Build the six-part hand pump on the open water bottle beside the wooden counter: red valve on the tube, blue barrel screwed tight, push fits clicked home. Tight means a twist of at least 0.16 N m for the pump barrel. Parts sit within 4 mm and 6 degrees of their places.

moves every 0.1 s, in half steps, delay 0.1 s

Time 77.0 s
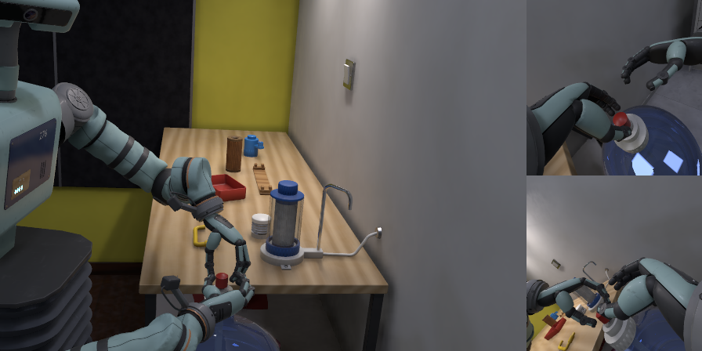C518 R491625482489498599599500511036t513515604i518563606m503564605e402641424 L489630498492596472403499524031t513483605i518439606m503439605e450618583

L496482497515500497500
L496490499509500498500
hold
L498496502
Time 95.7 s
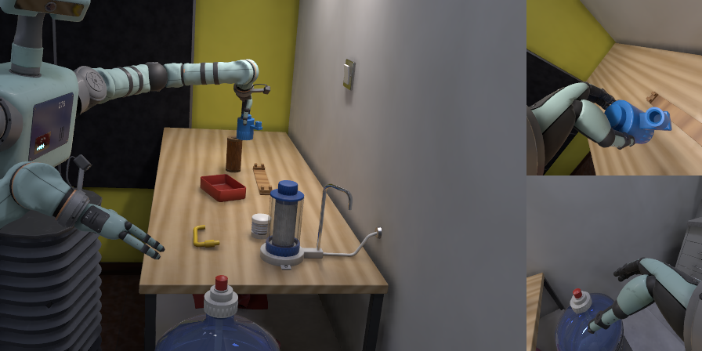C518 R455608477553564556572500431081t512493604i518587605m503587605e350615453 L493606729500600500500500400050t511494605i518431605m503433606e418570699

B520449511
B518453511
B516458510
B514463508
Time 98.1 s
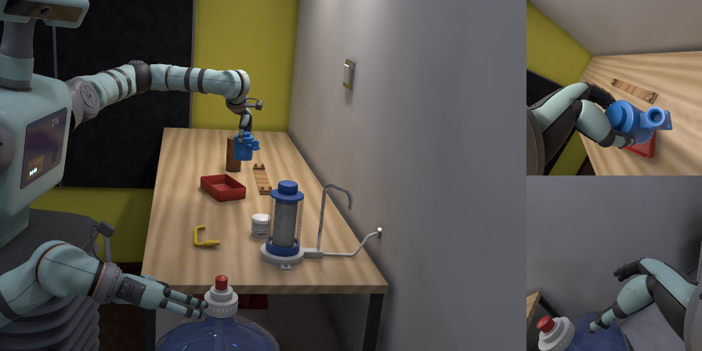C518 R474625464560544567574500433081t512493604i518587605m503587605e364638439 L493607669500600501473501404049t512495605i518432605m503433606e414565664

R509562579519504483500 L495500399498534500500
R512558576517504485500e488516575 L495498399500534502500
R519546569512502488500 L497498400500536502500
R527534558508500491500 L497498400498536500500
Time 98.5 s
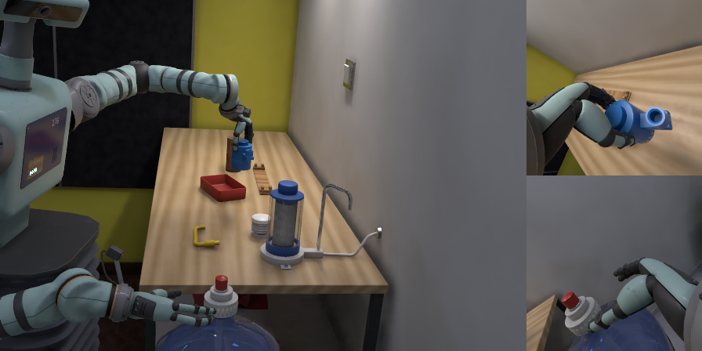C518 R478639483567526570572500431081t512493604i518587605m503587605e360645461 L493608647500600501449501414049t512495605i518432605m503433606e415566663

R532522547 L495500399498536500500
R533512539t500503500i500496500m500497500 L495498399500536500500e535536486
R528508532t500506501i500496501m500498500 L495498399500536500500
R522504523t501517502i500489502m500494500 L495498399498536502500
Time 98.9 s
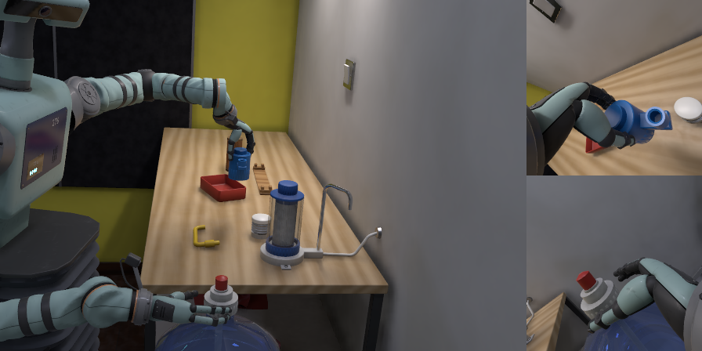C518 R485645494568521570572499431080t512493604i518586605m503586605e366647472 L492608626500600501428501431049t512495605i518432605m503433606e422571661

R510500510t500504500i500496500m500496500 L495498399498536502500
Rt500501499i500498499m500495500 L495498399500536500500
Rt500493499i500505499m500495500 L495498399498536500500e550538463
Rm500495500 L497498400498536500500e551538455
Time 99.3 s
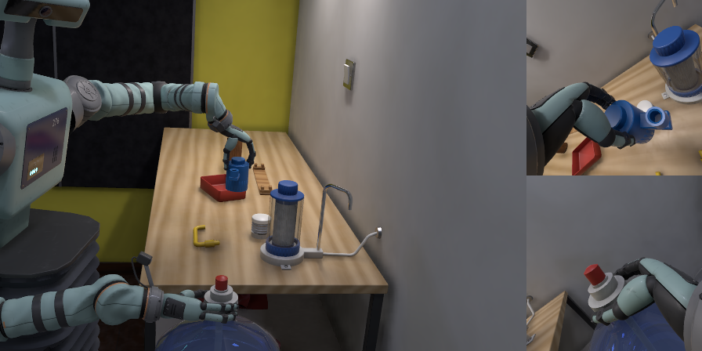C518 R488645498568521570572499431066t513502605i518579606m503581605e369648475 L492609604500600501412500453049t512495605i518432605m503433606e432578655

Ri500503500m500499500 L497498402500536500500e552534451
Rt501519500i500486501m500495500 L495498401500536500500
Rt502538497i499474500m500489499 L495498401498534500500
Rt503547490i499468497m500484498 L495498401498534500500
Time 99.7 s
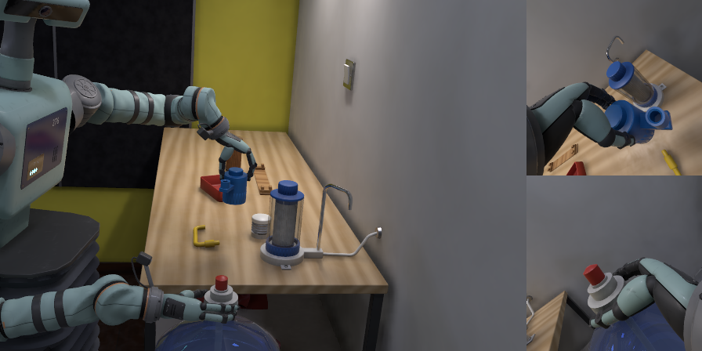C518 R488646498568521570572500431067t513500605i518580606m503578605e369648475 L491609582500600501402500480049t512495605i518432605m503433606e444585644

L494500403498536500500e539536434
Rt503543489i500470496m500483498 L496498404500536500500e536536431
L495498401500534500500e534530429
L495498401498534500500
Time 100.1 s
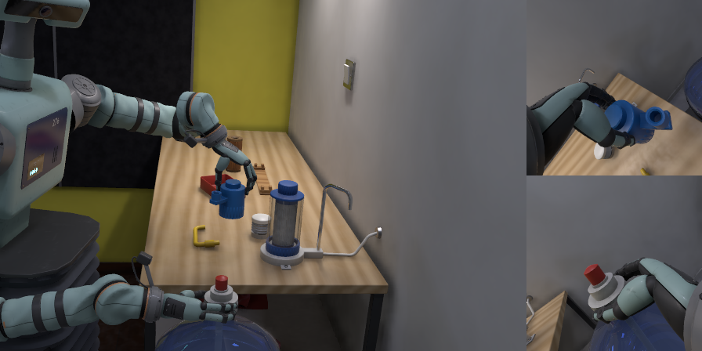C518 R488645498568521570572500431059t513505606i518577606m503577605e369648475 L491610560500600501400499507049t512495605i518432605m503433606e453591630

L495500401498536500500
L496498404498536500500
L496498404498534500500
L494500403498534500500t504455486e511520423
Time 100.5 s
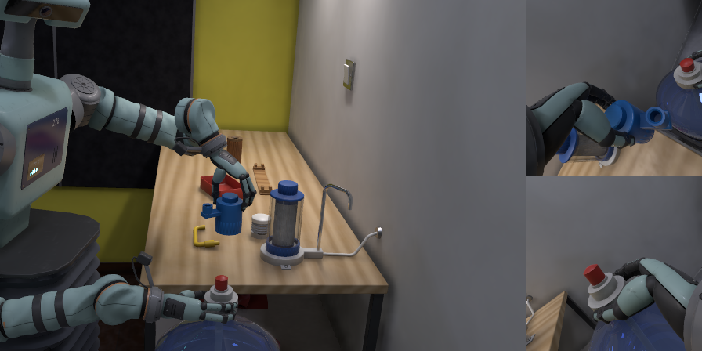C518 R488645498568521570572500431059t513505605i519576606m503577605e369648475 L490610538500600501406499533049t512495605i518432605m503433606e459595613

L494500403500536500500e507520422
L496498404498536500500
L496500404498534500500
L495502407498534498500
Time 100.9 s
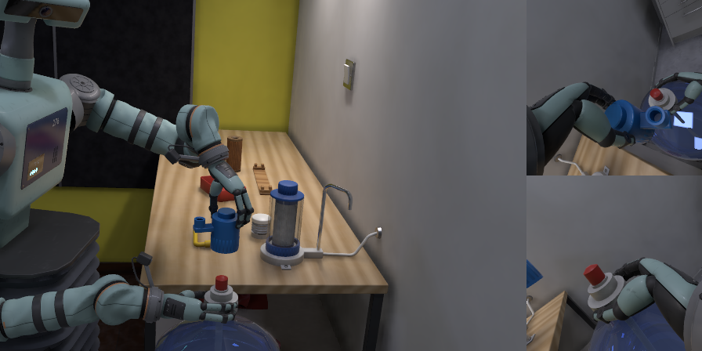C518 R488646498568521570572500431059t513505605i519576606m503577605e369648475 L490611516499600501418499558049t513494605i518431605m503433606e462598596

L498516426498528498500
L498532449498518500500
L499536475498508500500
L499530496498502500500
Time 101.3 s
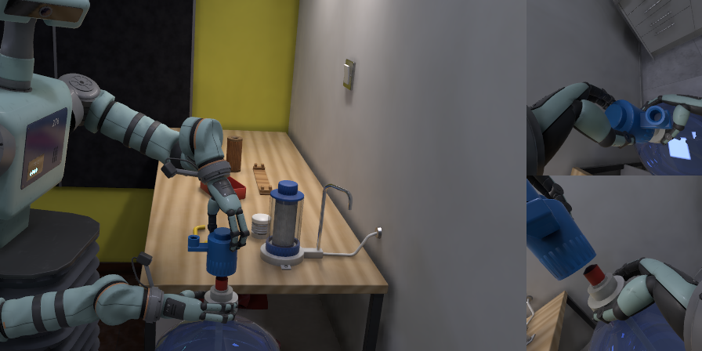C518 R488646498568521570572500431059t513505605i519576606m503577605e369648475 L489615499500600502432499573049t513494605i518431605m503433606e461599583

L500516502
hold
L498498502
hold
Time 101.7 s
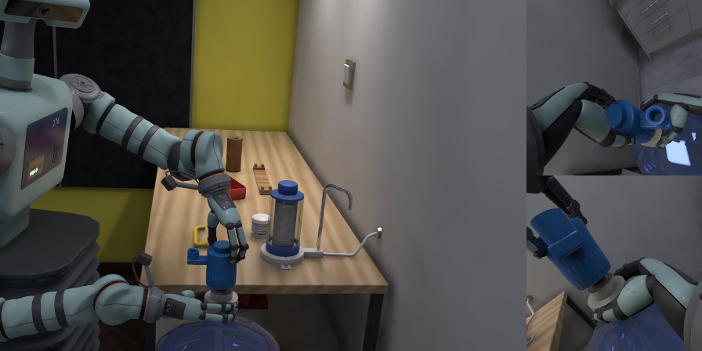C518 R488645498568521570572500431059t513505605i519576606m503577605e369648475 L489620498500600501433499574049t513494605i518431605m503433606e460601583

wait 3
L496496501
hold
L498496502
hold
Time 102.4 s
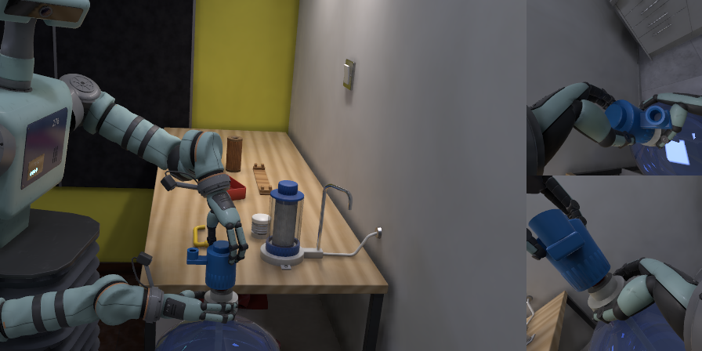C518 R488646498568521570572500431059t513505605i519576606m503577605e369648475 L489620499500600501433500574049t513494605i518431605m503433606e459602584

hold
L500502500
L500510498498502500500
L500514498
L500516500
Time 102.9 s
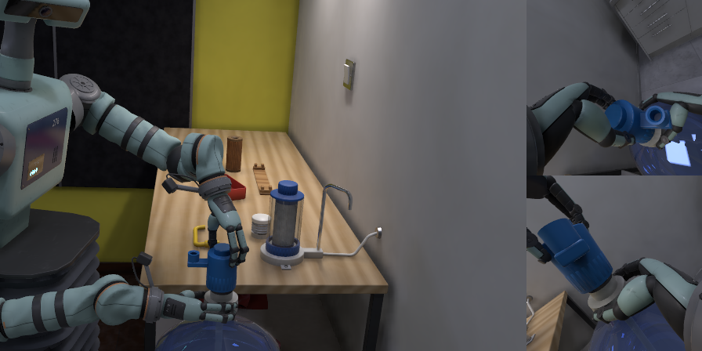C518 R488646498568521570572500431059t513505605i519576606m503577605e369648475 L490622498500600500433500575049t513494605i518431605m503433606e459602584

L498514500
L498510500500508500500
L498504500500546500500
L498498502500584500500e503494507
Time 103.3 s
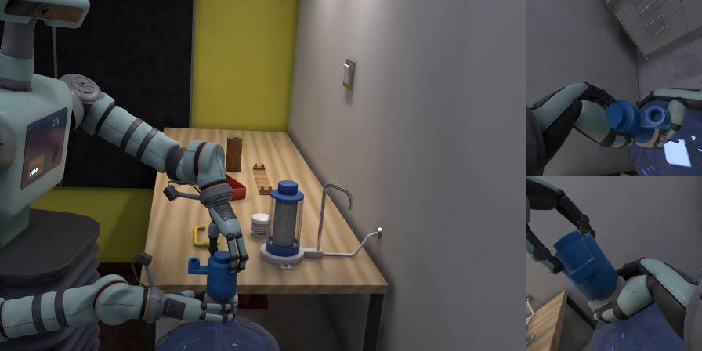C518 R488646498568521570572500431059t513505605i519576606m503577605e369648475 L490625498500600500439500579049t513494605i517431605m503433606e458604584

L498498502500600500500
Ri498471496m501484498 L498498502500604500500
L497496504500606500500t501456487
L499496504500598500500
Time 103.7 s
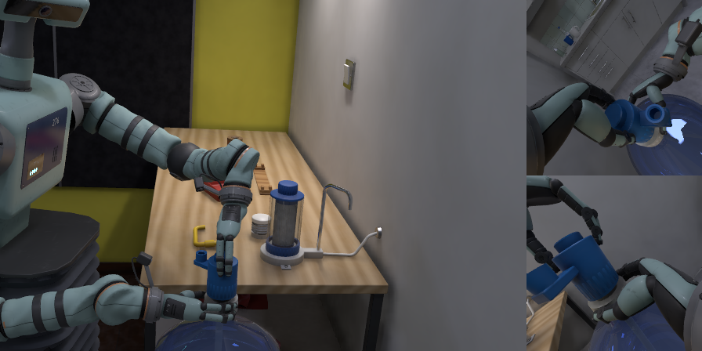C518 R488646498568521570572500431059t513505605i518576606m504577605e369647475 L490625498500600500511500599049t514493605i517431606m503433606e459601583

L499496504500560500500
L499496504500520500500
hold
hold
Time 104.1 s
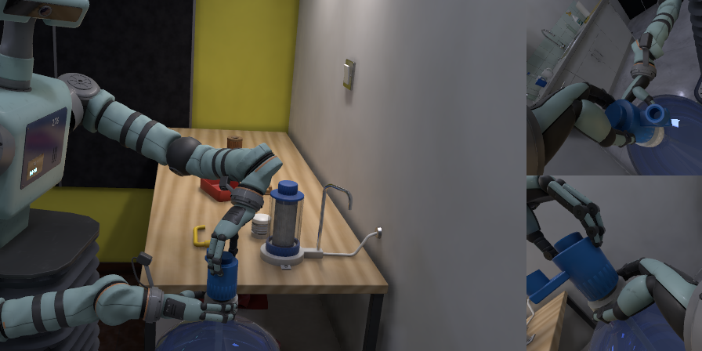C518 R488646498568521570572500431059t513505605i517576606m504577605e369648475 L490625498500600499546501589049t514493605i517430606m503433606e460595574

L498496502t499477497i499513499m501512498
L498496502498500500500t500501500i500501500m500501500
L499490504489500506500i500499500m500499500
L501484506477500512500t500501500i500498500m500499500
L502482511471500515500t500501500i500498500m500498500
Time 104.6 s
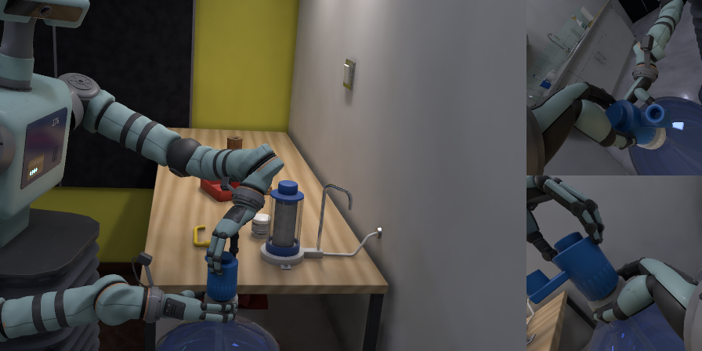C518 R488646498568521570572500431059t513505605i517576606m504577605e369648475 L490624498497600493546507589054t514496605i517429606m503431606e460596575

L501482516466500518500t500502500i500498500m500498500
L502482519466500518500t500506499i500492500m500492499
L502484519468500516500t499509499i500487499m501488499
L500490510482500511500t499511499i500487498m501485499
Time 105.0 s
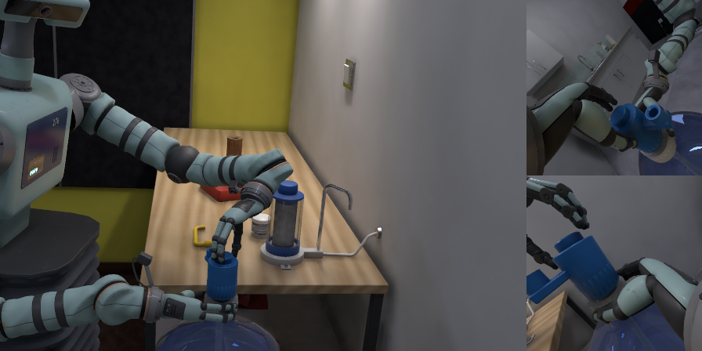C518 R488645498568521570572500431059t513505605i517576606m504577605e369648475 L491621500484594469543535583063t514500604i517422606m503425606e459602580

L497496504t499510499i500491499m500487500
hold
Lm500497500
hold
Lt500499500
